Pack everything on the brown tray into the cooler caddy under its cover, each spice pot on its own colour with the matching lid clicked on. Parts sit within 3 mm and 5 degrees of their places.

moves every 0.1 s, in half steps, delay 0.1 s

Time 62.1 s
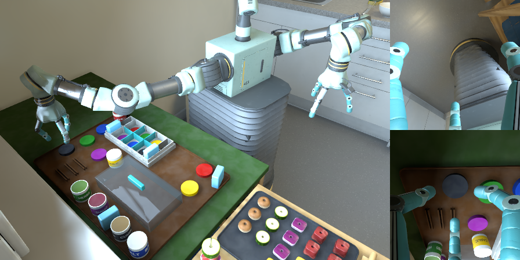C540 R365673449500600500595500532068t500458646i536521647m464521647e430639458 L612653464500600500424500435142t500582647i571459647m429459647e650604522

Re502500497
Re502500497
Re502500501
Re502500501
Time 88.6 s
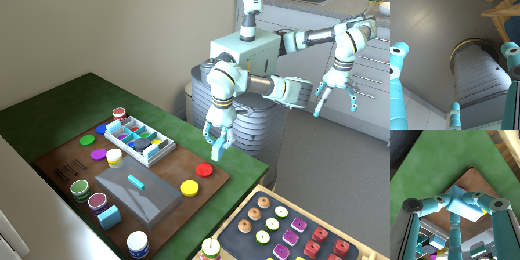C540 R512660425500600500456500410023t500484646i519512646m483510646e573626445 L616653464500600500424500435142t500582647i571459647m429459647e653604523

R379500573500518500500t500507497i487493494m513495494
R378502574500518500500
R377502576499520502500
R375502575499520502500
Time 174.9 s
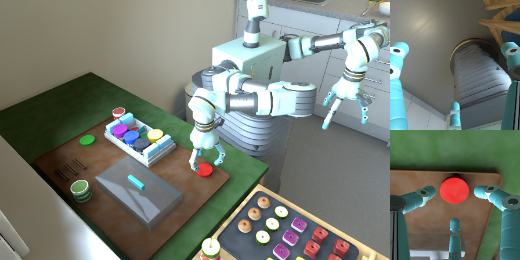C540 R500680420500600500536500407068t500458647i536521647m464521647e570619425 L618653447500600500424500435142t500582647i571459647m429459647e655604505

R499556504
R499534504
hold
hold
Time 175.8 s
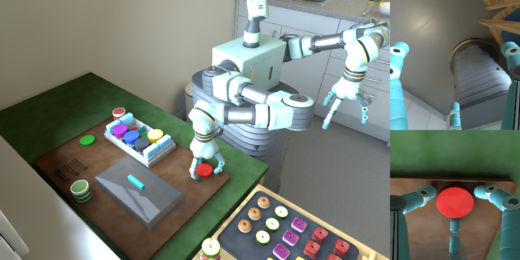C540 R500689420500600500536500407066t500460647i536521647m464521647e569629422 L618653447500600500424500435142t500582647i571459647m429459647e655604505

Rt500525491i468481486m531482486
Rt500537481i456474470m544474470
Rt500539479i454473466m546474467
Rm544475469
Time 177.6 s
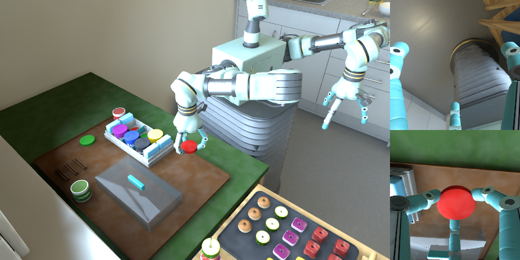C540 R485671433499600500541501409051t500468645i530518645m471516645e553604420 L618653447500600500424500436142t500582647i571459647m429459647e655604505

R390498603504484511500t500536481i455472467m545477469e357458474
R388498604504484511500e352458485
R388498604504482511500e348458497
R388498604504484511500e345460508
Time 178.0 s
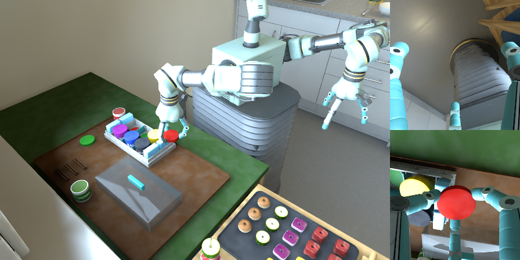C540 R467671448494600502548505413051t500468645i531517645m472517645e530596416 L618653447500600500424500435142t500582647i571459647m429459647e655604505

R388498604503482512500e346462521
R387498603505482514500e347466532
R387498603505482514500
R388498604503484512500
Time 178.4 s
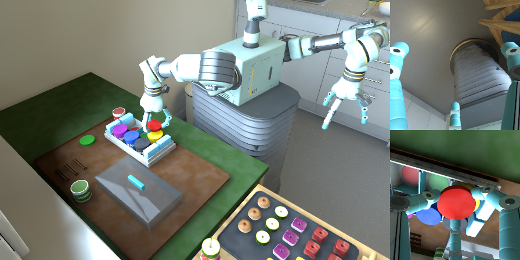C540 R450671463488599502556509418051t500468645i531517645m472517645e505589418 L618653447500600500424500435142t500582647i571459647m429459647e655604505

R388498604503484512500
R390498603503484512500
R390498603503486512500i453474467m543475469
R391498601502486511500e375522559
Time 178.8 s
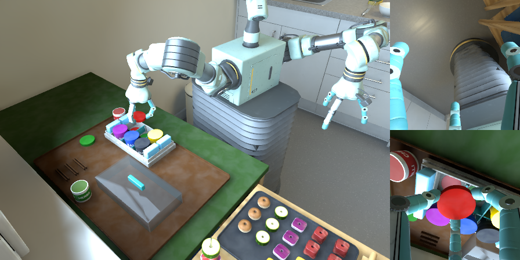C540 R432671478482598502562513423051t500468645i531517645m472517645e482585427 L618653447500600500424500435142t500582647i571459647m429459647e655604505

R394500596503488510500e377548546
R410504582502488507500e389564533
R427506565502490504500e412564522
R454504543e443546513
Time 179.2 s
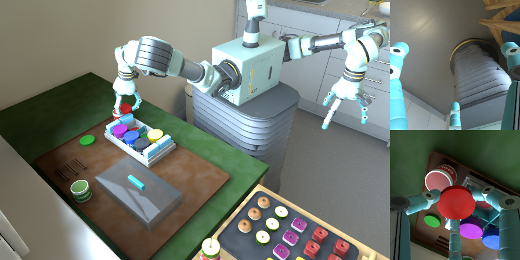C540 R416672493477597502567517427051t500468645i531517645m471517645e462589436 L618653447500600500424500435142t500582647i571459647m429459647e655604505

R478502523500496503500e471528506
R492498511
hold
hold
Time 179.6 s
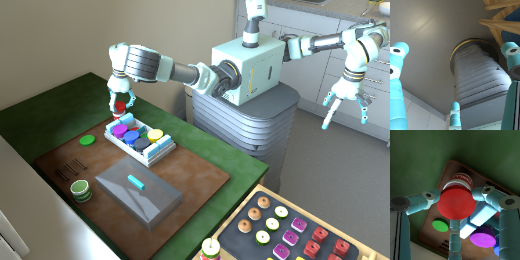C540 R410673498476597501569518430051t500468645i531517645m471517645e455595438 L618653447500600500424500435142t500582647i571459647m429459647e655604505

hold
R499506502501500498500
R499516502e489528487
R499522502e486538485
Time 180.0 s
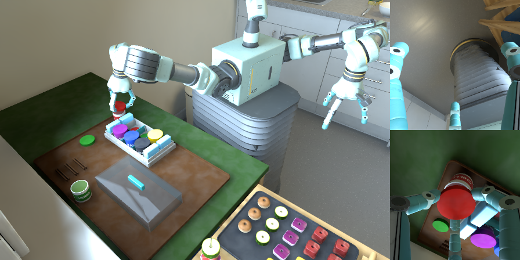C540 R410673498476597502569518430051t500468645i531517645m471517645e455595438 L618653447500600500424500435142t500582647i571459647m429459647e655604505

R499522504e485542484
R498516503e487538488
R495508504e488534489
R492504504500500497500e488528493
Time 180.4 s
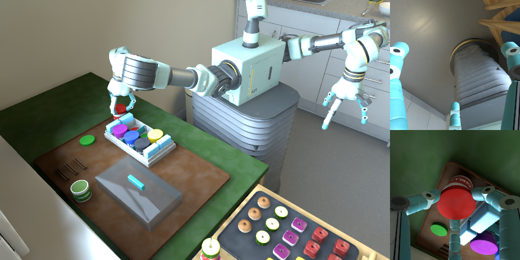C540 R410676498476597502569518430051t500468645i531517645m471517645e453601436 L618653447500600500424500436142t500582647i571459647m429459647e655604505

R492504504499500494500e486532492
R492504504498500489500e481532499
R492506504499500482500e479534502
R492508504499500477500i454473466m544477469e475540504
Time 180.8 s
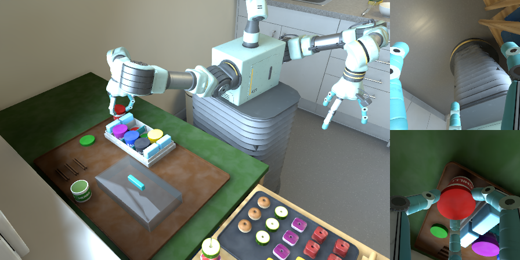C540 R408677498480598502569516430051t500468645i531517645m471517645e450606435 L618653447500600500424500435142t500582647i571459647m429459647e655604505

R492508504497500473500e470546507
R493508502499500472500e468550509
R493508502499500472500e469548512
R496516502498500479500e476548505
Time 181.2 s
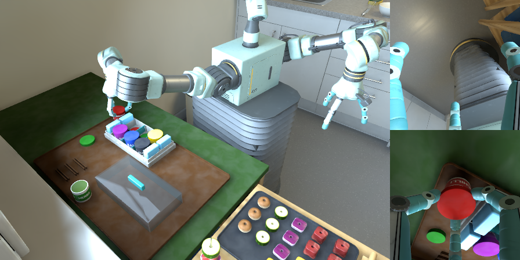C540 R408679498494600501571506430051t500468645i531517645m472517645e446612437 L618653447500600500424500435142t500582647i571459647m429459647e655604505

R498522503e482546501
R499528504e487546498
R500532503e490546493
R500532503
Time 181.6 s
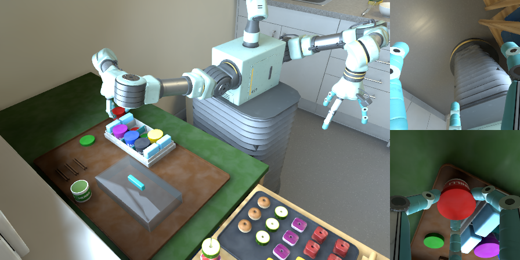C540 R408680498500600501571501430051t500468645i531517645m472517644e442618438 L618653447500600500424500435142t500582647i571459647m429459647e655604505

R500528503i454474468m543474469
R500514503e496520499
R500498503e497520498
R500480503e500510497
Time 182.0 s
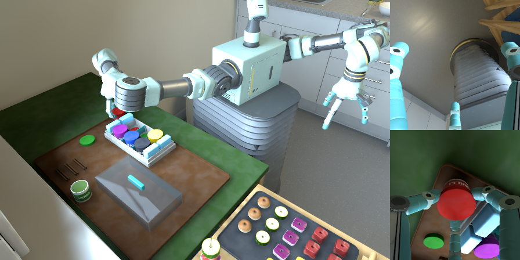C540 R408681498500600501571501430051t500468645i531517645m472517644e442621437 L618653447500600500424500435142t500582647i571459647m429459647e655604505

R500466503e503492500
R499464504e504482501
Re504482501
hold
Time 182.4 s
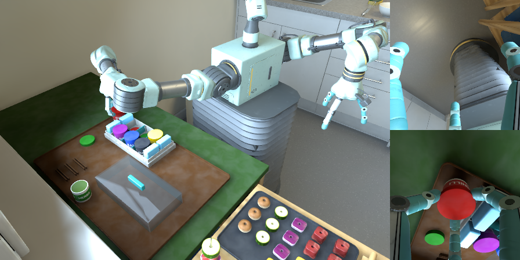C540 R407677498501600501571500430051t500468645i531517645m471516645e442621437 L617653447500600500424500435142t500582647i571459647m429459647e655604505

hold
hold
hold
hold
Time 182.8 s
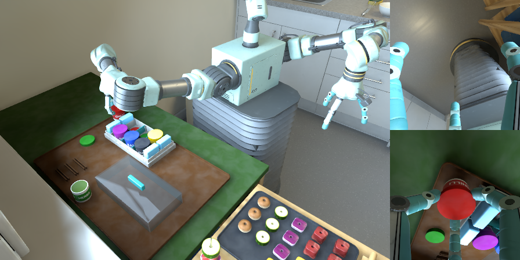C540 R407676498501600501571500430051t500468645i531517645m471516645e442620438 L618653447500600500424500435142t500582647i571459647m429459647e655604505

R500452503t500532485i459476474m539478475
R499428502t500526489i465479481m533482482e513458502
R499428502500500503500t500520493i472483488m527486489e513460502
Rt500516495i476486491m522488492
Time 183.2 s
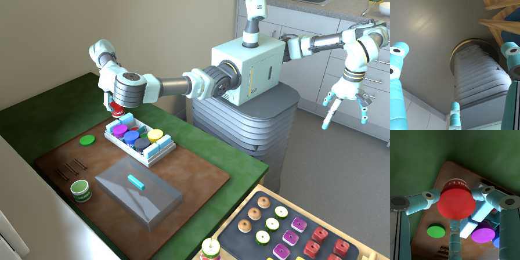C540 R407670498501600501571500430051t500468645i531517645m471517645e443617438 L618653447500600500424500436142t500582647i571459647m429459647e655604505

Rt500514496i478488492m519489493
Rt500513496i480489493m518490493
Rt500512496i482490494m516491494
Rt500511497i483490495m515492495
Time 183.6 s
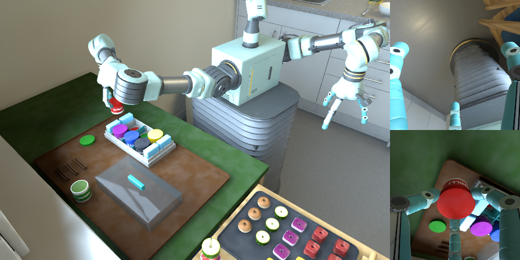C540 R407667498500600501571501430053t500467646i531517646m471517645e443614438 L618653447500600500424500435142t500582647i571459647m429459647e655604505

Rt500510497i485491495m514493495
hold
Rm513493496
Rt500510497i486493496m512494496
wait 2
R499490502i486492496
R501482498500496500500
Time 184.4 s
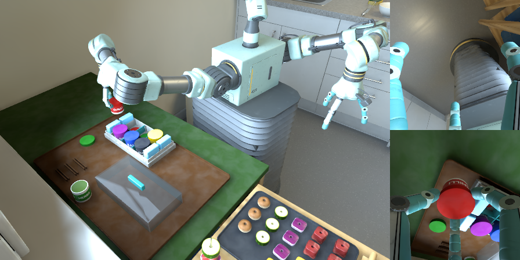C540 R407667498500600501571501430053t500466646i532517646m470517646e444614438 L618653447500600500424500435142t500582647i571459647m429459647e655604505

R519472484500476500500
R538468466498452499500
R559474447498428499500
R571482433500410497500
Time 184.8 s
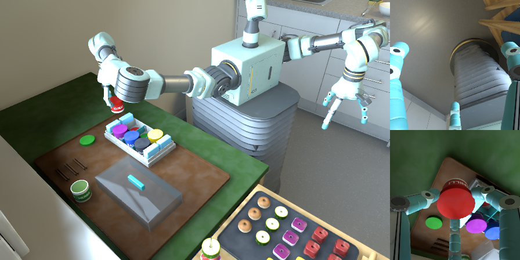C540 R409664496500600501577501437053t500466646i532517646m471517646e446611437 L618653447500600500424500435142t500582647i571459647m429459647e655604505

R577492425501398498500
R576498424501394498500
R570504432500400497500
R558510445500412497500
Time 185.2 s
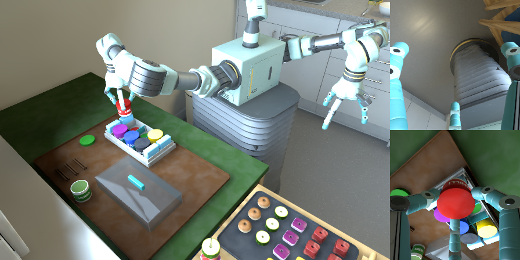C540 R420662485500600501598501481053t500466646i532517646m471517646e461601428 L618653447500600500424500435142t500582647i571459647m429459647e655604505

R539508464498440499500
R520506483498466499500
R509500494
hold
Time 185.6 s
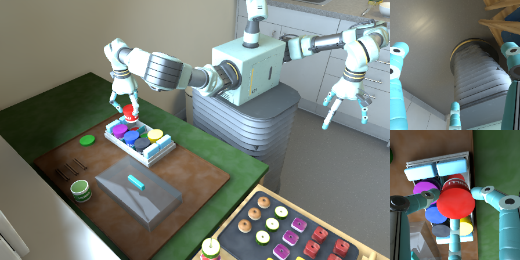C540 R428664477500600501598500519053t500466646i532517646m471517646e472594425 L618653447500600500424500435142t500582647i571459647m429459647e655604505

hold
Rm512493496
R500498503500500500500
R502504504
R502514504e497518488
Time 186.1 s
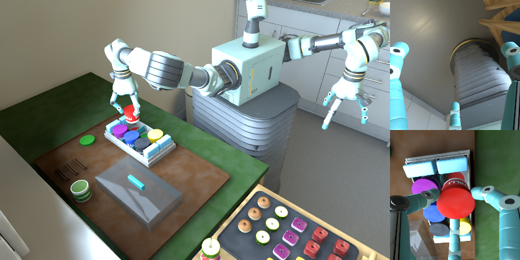C540 R428664477500600501598499522053t500466646i532517646m470517646e473594425 L618653447500600500424500436142t500582647i571459647m429459647e655604505

R502532504
R502550504
R502558504
R500560503
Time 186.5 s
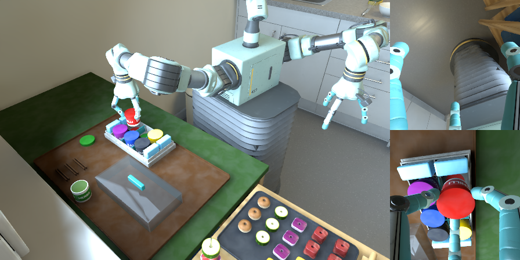C540 R428669477500600501598499522053t500466646i532517646m470517646e471597424 L618653447500600500424500435142t500582647i571459647m429459647e655604505

R500550503
R500538503
R500524503
hold
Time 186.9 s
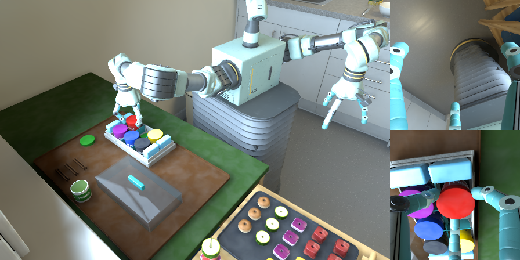C540 R428677477500600501598499522053t500466646i532517646m470517646e468602423 L618653447500600500424500435142t500582647i571459647m429459647e655604505

hold
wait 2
R499500504
R499502504499500502500
hold
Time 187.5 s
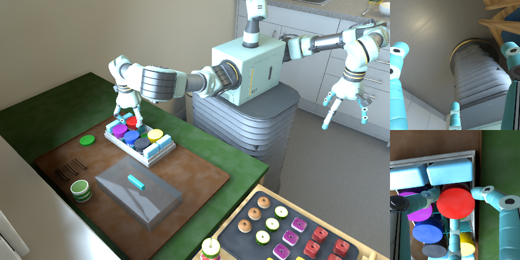C540 R428678477500600501598499522053t500466646i532517646m470517646e468603422 L618653447500600500424500435142t500582647i571459647m429459647e655604505

Rt500507498i490493497m509494497
Rt500502499i496498499m503498499
R502498504t500499500i501500500m499500500
Rt500498500i502501500m498501500
R504496505t500499500i501501500m500501500
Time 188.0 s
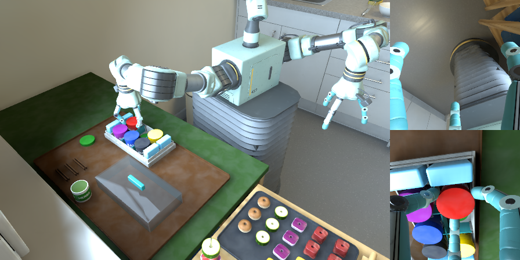C540 R428679478500600501598500522056t500464646i533517646m469517646e468603423 L618653447500600500424500435142t500582647i571459647m429459647e655604505

R504492505t500499500i501501500m499501500
R504490505t500498500i502501500m498502500
R502490504t500498500
hold
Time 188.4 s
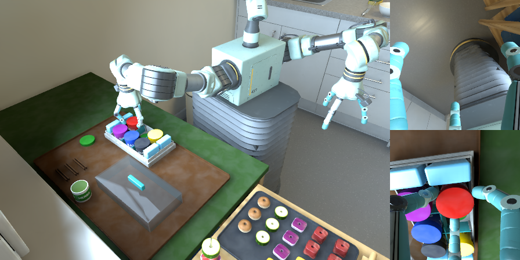C540 R429678478500600501598500522060t500462646i534518646m467518646e468602423 L618653447500600500424500436142t500582647i571459647m429459647e655604505

hold
hold
hold
R500480503
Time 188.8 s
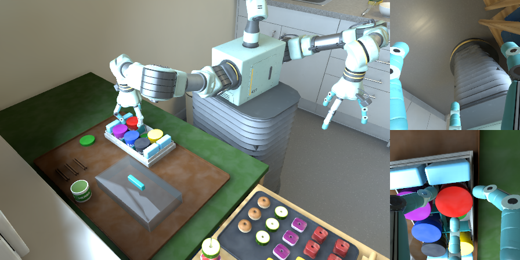C540 R429678478500600501598500522062t500461646i535519646m466519646e468602423 L618653447500600500424500435142t500582647i571459647m429459647e655604505

R494464501
R463456490500504500500
R427460478500510500500t500499500i500501500m499500500
R392472468500514500500m499501500
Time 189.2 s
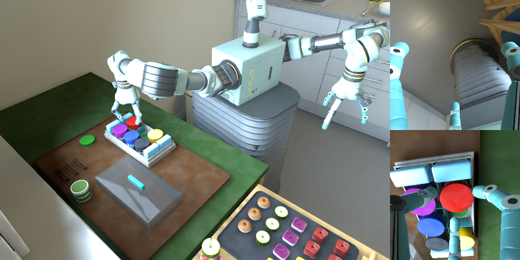C540 R427673477500600501598500521062t500461646i535519646m466519646e469600423 L618653447500600500424500435142t500582647i571459647m429459647e655604505

R370486461500518500500m499501501
R360494457498520499500t500499501m499501501
R359498456498522499500
R360498457497524500500
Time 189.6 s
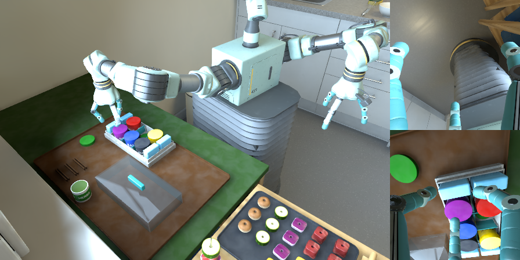C540 R407671471500600501599499512065t500460646i535520646m465520647e462605426 L618653447500600500424500435142t500582647i571459647m429459647e655604505

R366500459499524502500t500499500i501501500m499501500
R386506466499520502500e433574533
R411514472499518502500t500499500e443574527
R446514482e463556517
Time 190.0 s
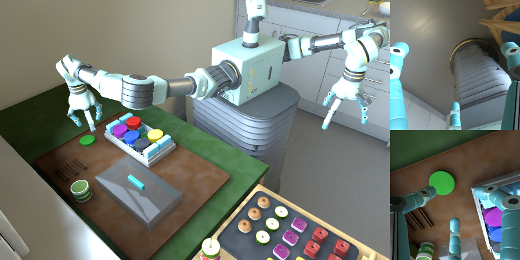C540 R387671464501600501600499500066t500459647i536520646m464521647e450614431 L618653447500600500424500435142t500582647i571459647m429459647e655604505

R472508491e478536509
Re493516502
hold
hold
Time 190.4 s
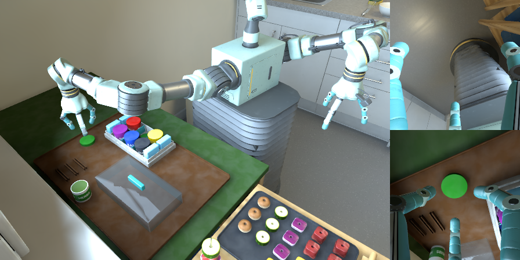C540 R382673462500600500600500496067t500459647i536520646m464521647e445622433 L618653447500600500424500435142t500582647i571459647m429459647e655604505

hold
R499522504
R499546504
R499572504
R498582503
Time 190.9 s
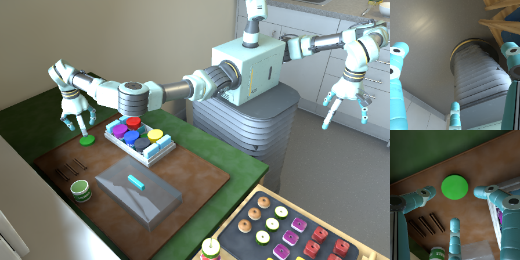C540 R382676462500600500600500496067t500459647i536520646m464521647e445623433 L618653447500600500424500435142t500582647i571459647m429459647e655604505

R500574503
R500556503
R500534503
R500516503
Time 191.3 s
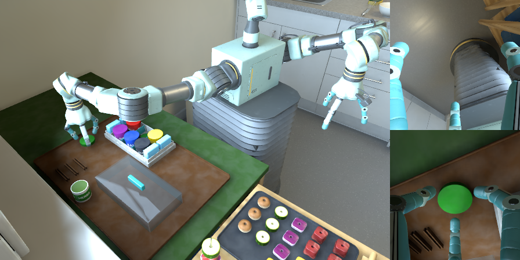C540 R382688462500600500600500496067t500459647i536520646m464521647e445627432 L618653447500600500424500435142t500582647i571459647m429459647e655604505

hold
hold
hold
Rt500509500i493496501m507496501
Rt500508498i491495498m509495498
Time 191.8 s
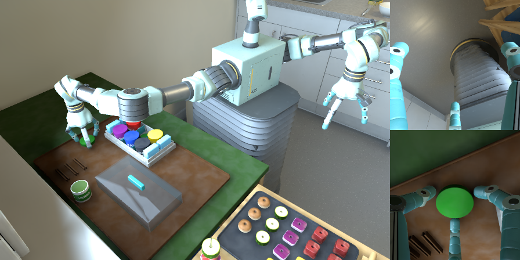C540 R382690462500600500600500496067t500459647i536520646m464521646e445627432 L618653447500600500424500435142t500582647i571459647m429459647e655604505

Rt500524492i471483488m530483488
Rt500537482i457475472m544474472
Rt500539479i454474467m546474467
Rt500538480m545474469
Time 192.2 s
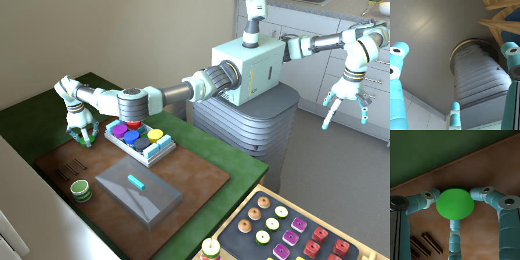C540 R382690462500600500600500496052t500467645i530516645m470517645e445627432 L618653447500600500424500435142t500582647i571459647m429459647e655604505

Ri455475468
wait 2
R500476503
R500452503
R499418502
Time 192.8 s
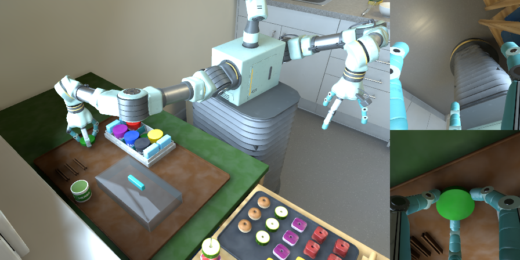C540 R382690462500600500600500496051t500468645i530516645m470517645e445627432 L618653447500600500424500435142t500582647i571459647m429459647e655604505

R501398496
R509404464496500502500
R519426427494500505500
R529456393492500507500
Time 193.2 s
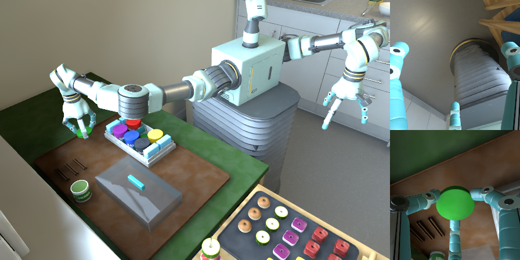C540 R382677461500600500600500496051t500468645i530516645m470517645e446623432 L618653447500600500424500435142t500582647i571459647m429459647e655604505

R535476374491500508500
R538490367490500510500
R538496364489500512500
R538498364489500512500
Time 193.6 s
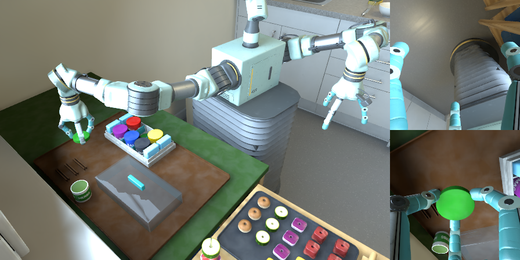C540 R387671444495600496600504495051t500468645i530516645m470517645e456617425 L618653447500600500424500435142t500582647i571459647m429459647e655604505

R539498362489500512500
R539498362489500512500
R538498364489500512500
R538498367489500512500
